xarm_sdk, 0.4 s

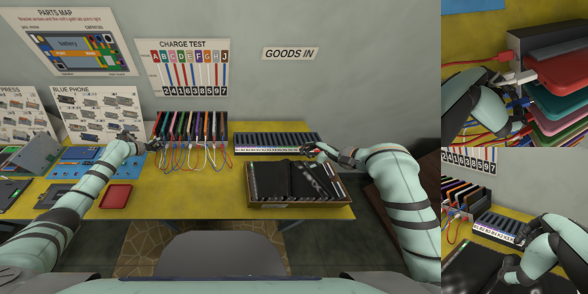R 379 -281 1015, 2 57 -82, 100 -4 0, 14, tips 14 21 90, 14 58 92, 5 37 63. L 579 275 885, 65 -76 3, -7 -2 100, 2, tips 14 -28 91, 16 -48 93, 5 -38 53. Base. Head 0 49. Camera 97 0 1442, 62 0 -79, 0 -100 0
right.set_servo_cartesian([379.1, -281.1, 1014.8, -179.9, -35.0, 87.6])
right.set_gripper_position(146)
right.move_thumb(14.0, 20.6, 90.2)
right.move_index(14.5, 57.5, 91.8)
right.move_middle(5.3, 36.7, 62.6)
left.set_servo_cartesian([578.8, 275.1, 884.6, 88.2, -3.5, 40.9])
left.set_gripper_position(25)
left.move_thumb(13.7, -28.1, 91.0)
left.move_index(16.2, -48.2, 93.0)
left.move_middle(5.3, -37.9, 52.8)
base.move(0.0, 0.0, 0.0)
head.move(-0.2, 48.7)

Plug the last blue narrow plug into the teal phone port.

right.set_servo_cartesian([379.5, -280.9, 1014.5, -179.9, -35.1, 87.6])
right.set_gripper_position(149)
right.move_thumb(14.0, 20.5, 90.2)
right.move_index(13.7, 57.8, 91.0)
right.move_middle(5.3, 36.7, 63.1)
left.set_servo_cartesian([579.3, 278.5, 886.0, 93.6, 2.8, 34.9])
left.set_gripper_position(4)
left.move_thumb(16.6, -43.2, 83.0)
left.move_index(18.9, -33.1, 83.0)
left.move_middle(5.4, -37.8, 52.9)
